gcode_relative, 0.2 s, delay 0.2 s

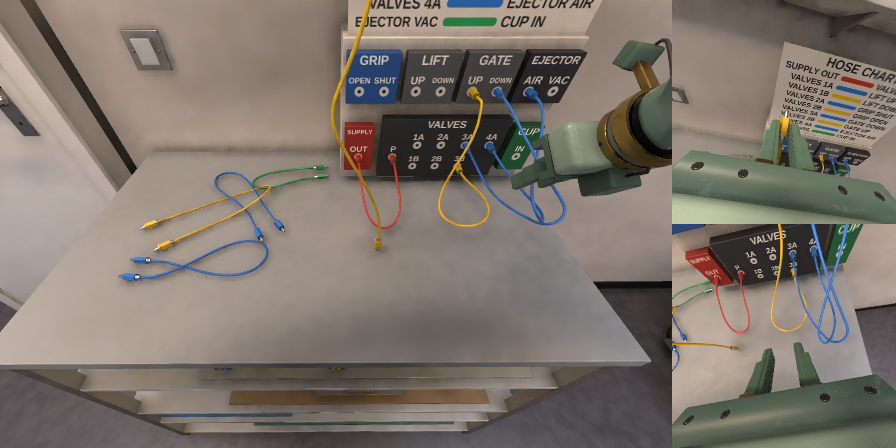R 499 -276 1050, 57 5 -82, 10 -100 0, 28. L 595 -55 1383, 95 1 -30, 1 -100 0, 13. Base. Head 0 46. Camera 184 0 1287, 69 0 -72, 0 -100 0

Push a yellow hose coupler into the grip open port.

T2 G91 G1 X-0.4 Y-0.5 Z-3.1 A0.0 B0.0 C0.0 S0.0
